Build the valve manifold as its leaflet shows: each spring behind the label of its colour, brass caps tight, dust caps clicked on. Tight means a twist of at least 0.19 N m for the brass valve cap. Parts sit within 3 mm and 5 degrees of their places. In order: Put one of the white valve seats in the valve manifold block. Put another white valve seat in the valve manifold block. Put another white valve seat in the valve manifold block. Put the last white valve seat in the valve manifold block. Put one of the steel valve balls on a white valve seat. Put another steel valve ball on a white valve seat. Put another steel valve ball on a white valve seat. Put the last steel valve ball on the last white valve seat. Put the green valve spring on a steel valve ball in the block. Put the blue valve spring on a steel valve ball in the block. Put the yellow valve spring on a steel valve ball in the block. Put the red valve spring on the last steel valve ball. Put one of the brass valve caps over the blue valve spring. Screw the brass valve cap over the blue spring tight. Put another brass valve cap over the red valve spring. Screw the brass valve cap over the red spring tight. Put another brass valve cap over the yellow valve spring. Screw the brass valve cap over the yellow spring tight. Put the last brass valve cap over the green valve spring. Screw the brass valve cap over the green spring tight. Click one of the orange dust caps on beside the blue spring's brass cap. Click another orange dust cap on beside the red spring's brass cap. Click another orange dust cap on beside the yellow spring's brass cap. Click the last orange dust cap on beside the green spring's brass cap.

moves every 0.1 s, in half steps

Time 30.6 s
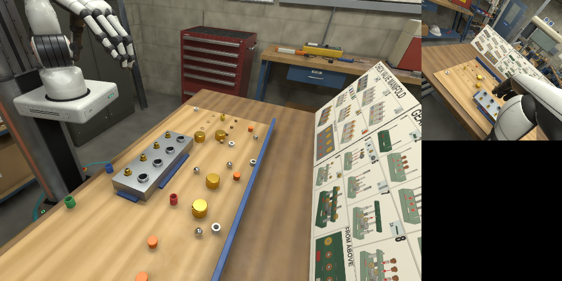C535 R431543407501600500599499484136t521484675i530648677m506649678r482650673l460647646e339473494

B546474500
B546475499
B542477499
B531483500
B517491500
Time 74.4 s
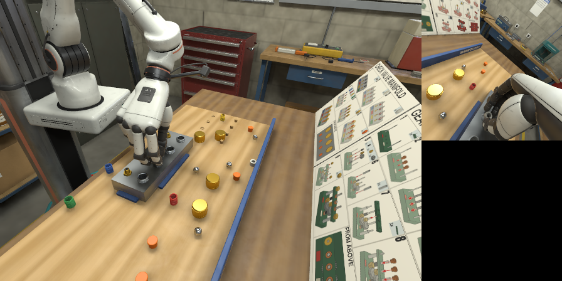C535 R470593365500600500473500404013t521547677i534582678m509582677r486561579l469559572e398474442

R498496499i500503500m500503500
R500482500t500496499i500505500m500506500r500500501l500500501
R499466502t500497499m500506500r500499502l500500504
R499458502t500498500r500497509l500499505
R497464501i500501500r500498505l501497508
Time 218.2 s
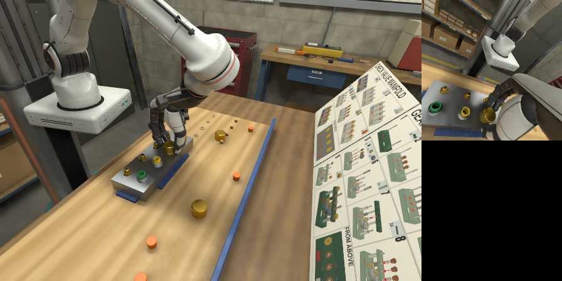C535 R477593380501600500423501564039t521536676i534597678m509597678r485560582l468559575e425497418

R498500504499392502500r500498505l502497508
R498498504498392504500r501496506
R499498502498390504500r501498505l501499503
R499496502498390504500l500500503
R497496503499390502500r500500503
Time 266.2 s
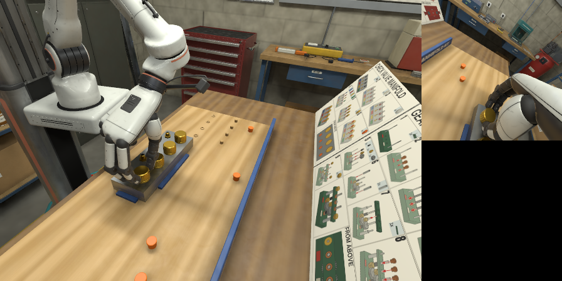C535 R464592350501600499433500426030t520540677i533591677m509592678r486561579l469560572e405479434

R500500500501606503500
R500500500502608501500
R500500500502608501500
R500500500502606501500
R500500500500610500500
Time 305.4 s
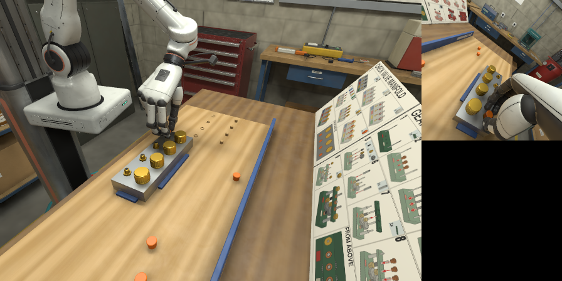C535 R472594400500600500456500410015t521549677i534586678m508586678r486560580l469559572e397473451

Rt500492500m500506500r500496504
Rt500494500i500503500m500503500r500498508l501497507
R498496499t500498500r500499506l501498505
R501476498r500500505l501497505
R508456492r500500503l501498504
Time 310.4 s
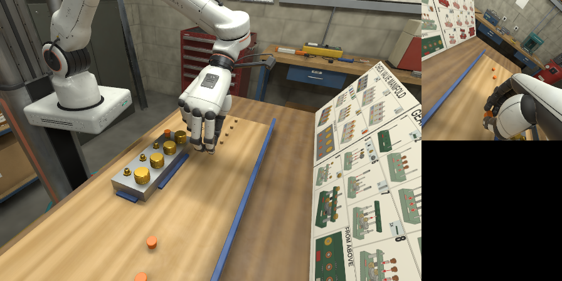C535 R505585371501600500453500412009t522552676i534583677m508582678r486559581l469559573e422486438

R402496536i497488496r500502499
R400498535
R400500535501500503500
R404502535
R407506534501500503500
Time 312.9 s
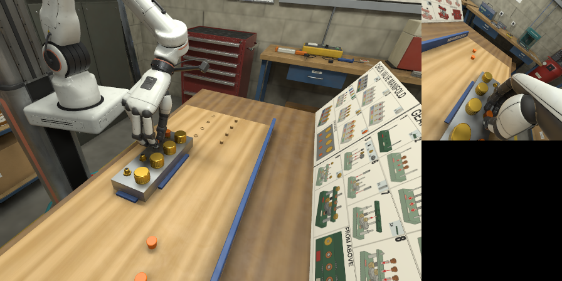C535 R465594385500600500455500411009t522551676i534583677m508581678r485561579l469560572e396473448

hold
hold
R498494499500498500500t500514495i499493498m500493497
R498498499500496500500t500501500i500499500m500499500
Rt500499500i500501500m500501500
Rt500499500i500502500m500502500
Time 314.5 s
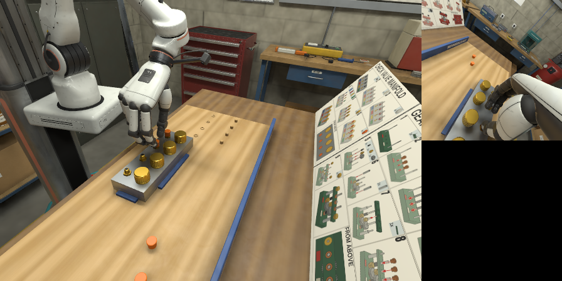C535 R467587377500600500456500410026t521542677i534589678m509590678r486557593l470556584e394473448

R513480399
R514490397498502499500
R517496396498502499500
R516500398498502499500
R515500395
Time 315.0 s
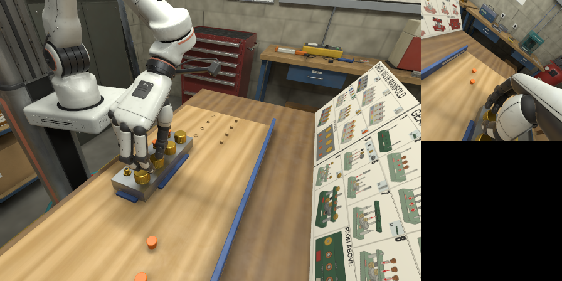C535 R471585350499600501454501411027t521542677i534590679m509590678r486557593l469555584e404478436

R516498393496502498500
R517498394496504498500
R516500398
R516504398
R514510406496502498500
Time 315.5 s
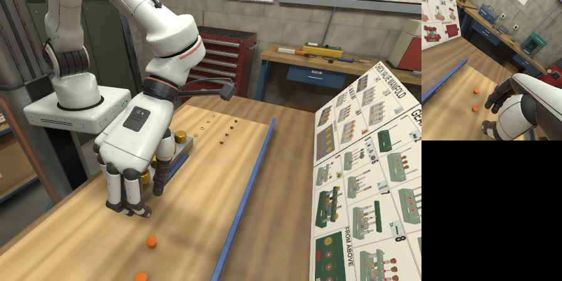C535 R476585321499600502453501412027t521542677i534590679m509590678r486557593l469555584e414488420

R509522434
R505528463
R502518486
R501504498
hold
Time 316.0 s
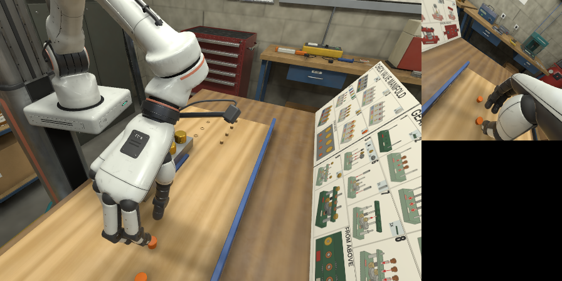C535 R477590313500600500452500412027t521542677i534590679m509590678r486557593l469555584e418495413

hold
hold
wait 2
R498496504
R498496506
hold
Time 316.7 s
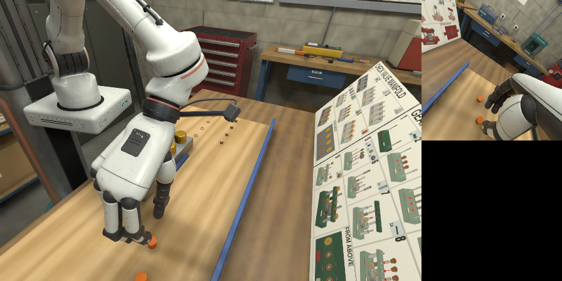C535 R478590314500600500452500412027t521542677i534590679m509590678r486557593l469555584e418495414

hold
hold
R497520501
R497544501
R497558501
R497550501
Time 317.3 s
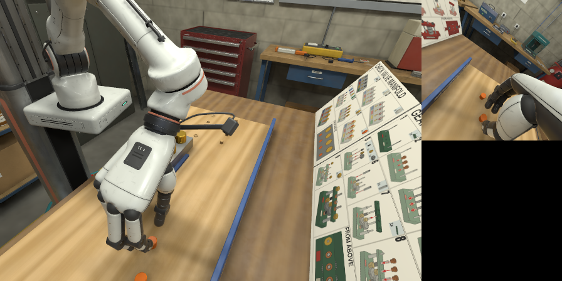C535 R477598314500600500452500412027t521542677i534590679m509590678r486557593l469555584e419497412

R497536501
R497522503t500504500i499495500m500497500
R498510504t500506500i499493500m500495500
R499502502t500506500i500493499m500495500
Rt500505500i500493499m500495500
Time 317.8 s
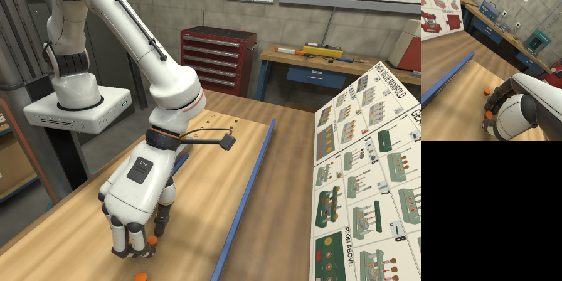C535 R477604314500600500452500412016t521547677i533584678m509586678r486557593l469555584e421499411

Rt500505500i500494500m500495500
Rt500500499i500499500m500494500
Rt501511497i499496498m500496498r500500499l501501499
Rt502521493i498492496m499492495r500500496l501501497
Rt502523493l501501496
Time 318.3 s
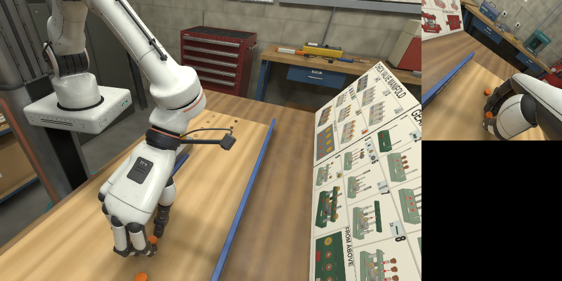C535 R477604314500600500452500412011t521549677i534581678m509583678r486557592l470556583e421499411

Rt502519494r500500496l501501496
Rt502519494i498490497m500491496r500500496l501501496
R497494503r500501496
R497474501r500501496l500501497
R498448506r500501496l500501497
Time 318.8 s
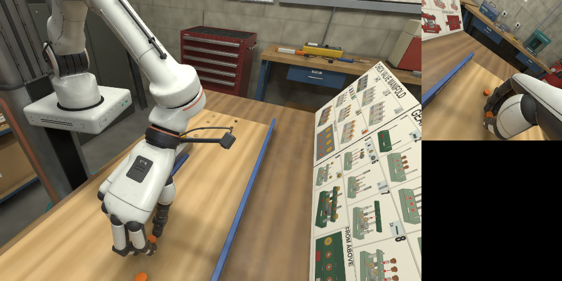C535 R477602314500600500452500412010t521550676i534581678m509583678r486557586l470557577e420498412

R492426525t502520493m499490496r500501496l500501497
R484422552t502519494m499491497r500501496l500501497
R475440578500498500500t502520493m499490496r500501497l500501497
R469466598t503522492i498488496m500489495r499502498
R467484608502498501500t503525491i497487495m500488494
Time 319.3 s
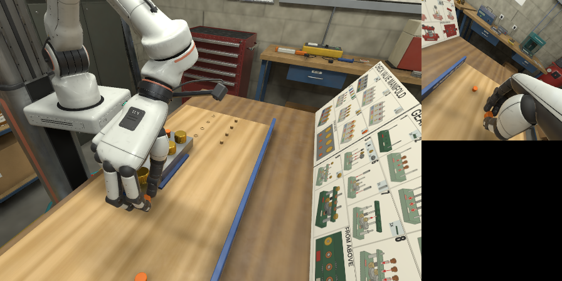C535 R472586329501600499453499412010t521551676i534581678m509583678r486559580l469559572e411485424

R466494609t503526491i497486495m500487494r499502499
R465498611504498502500m499487494r500502499
R463500610
R465500607
R467504601503498503500
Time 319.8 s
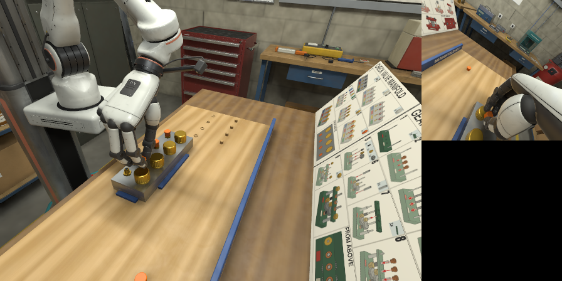C535 R463585358501600499454499411009t521551676i534581678m509583678r486561579l469559572e397474441

R474508580
R481510555
R489508530
hold
R500500500503500499500t504523492i497488495m500488494
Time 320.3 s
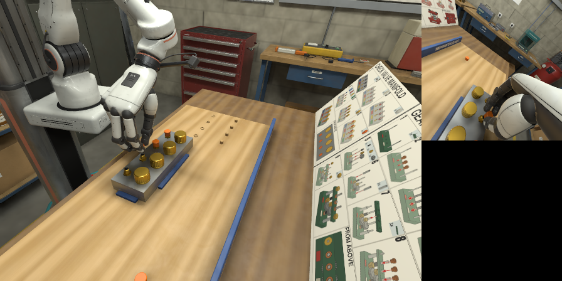C535 R459587371500600499455499411009t521551676i534581678m509583678r486561579l469559572e391472447

Rt503517494i497490496m500491496
hold
hold
Rt503519494
hold
R500500500
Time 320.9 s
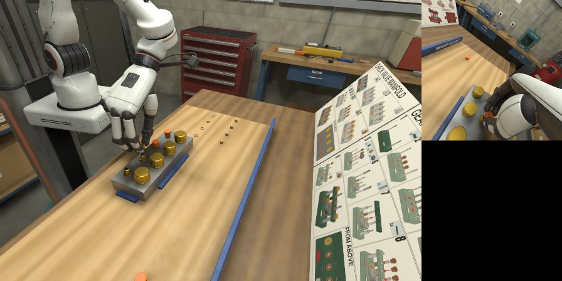C535 R459587370500600500455500411010t521550676i533581678m509583678r486561579l469559572e391472447

hold
hold
hold
R499508497
R499516497
R499522497
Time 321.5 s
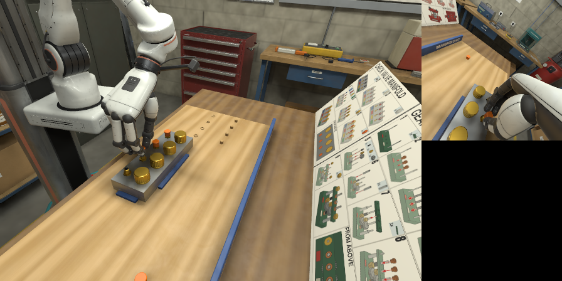C535 R459590370500600500455500411010t521550676i533581678m509583678r486561579l469559572e393472446

R500520500
R497518501
R497516501
R500516500
R500514500
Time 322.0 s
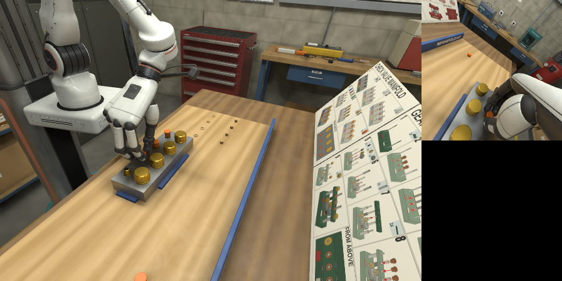C535 R459594370500600500455500411010t521550676i533581678m509582678r486561579l469559572e395473444

R498512499t503521493i498489496m499490496
R498508499t504524492i498488496m499489496
R497500501t504527490i498487495m499488495
R497490501
R500490500
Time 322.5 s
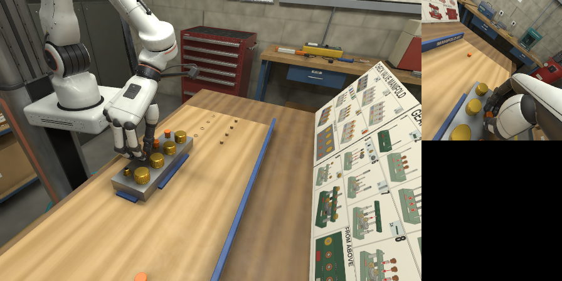C535 R459594370500600500455500411009t521550676i534580678m508581677r486561579l469559572e395473445

Rt503524492i497488496m500490496
Rt503527490i497487495m500489495
hold
Rt502520493i497490496m500491496
R498496499500498500500t501507498i499497499m500497499
R498498499500496500500t500499500i500501500m500501500
Rt500499500i500501500
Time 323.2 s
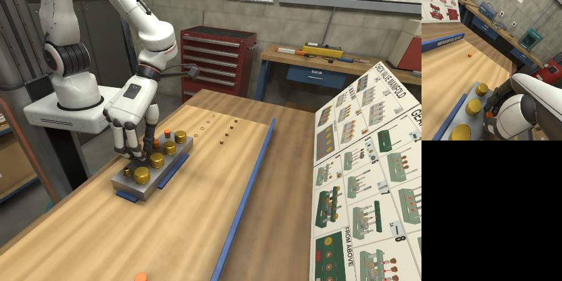C535 R459594370500600500456500410011t521549677i534581678m508582678r486561579l469559572e394473445

Rt500499500i500502500m500502500
Rt500499500i500502500m500503500
Rt500495500i500507500m500506500r500499502l500499502
Rt501494500i500507500m500507500
Rt501496500m500504500r500497508l501497507
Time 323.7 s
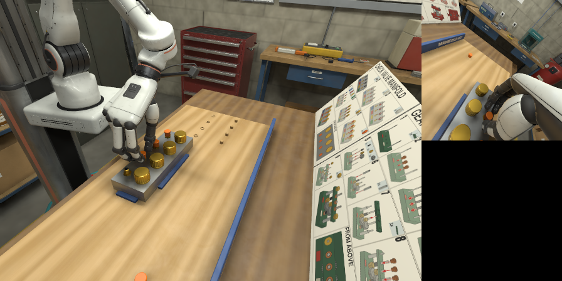C535 R459593370500600500456500410024t521543677i534588678m508589678r486560581l468558573e394473445

Rt500499500m501501500r500498505l501498505
R500496500t500501500r500496506l502497505
R501478492r500497505l501499506
R502460479
R510460446r500500503l500501504
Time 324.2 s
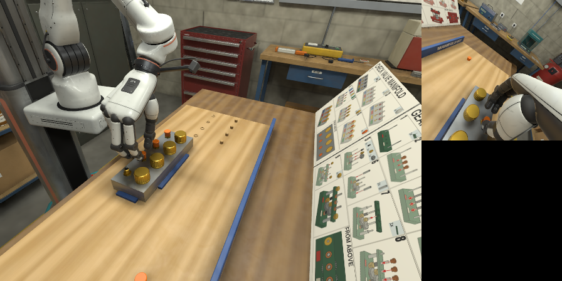C535 R460588366500600500456500410026t521543677i534590678m509590678r486555591l470555583e393473445

R519468415500502500500r500501502
R523484397
R522492394r500501502
R523496392498502499500
R522498394
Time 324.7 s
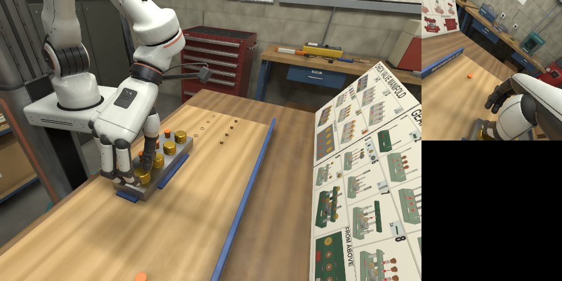C535 R467585339499600502455501411026t521543677i534590678m509590678r486557594l470556585e403479432

R524500395496502498500
R524500395496502498500
R524498395496502498500
R522500394496504498500
R522504394
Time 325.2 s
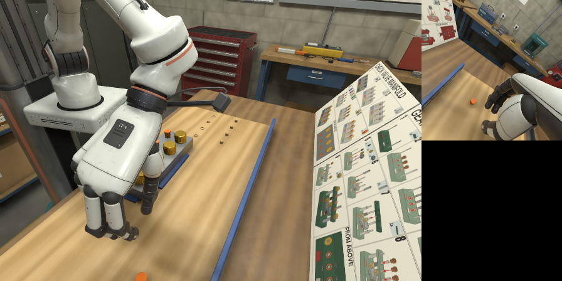C535 R473585310499600502452501412026t521543677i534590678m509590678r486557594l470556585e415492414

R520510404496502498500
R514518432
R509526460
R505518485
hold
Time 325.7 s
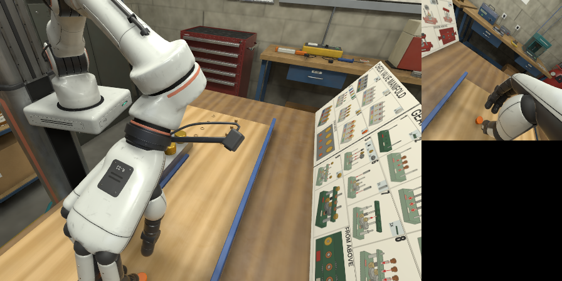C535 R477590296500600501452501412026t521543677i534590678m509590678r486557594l470556585e421506403

hold
hold
hold
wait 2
R498496504
hold
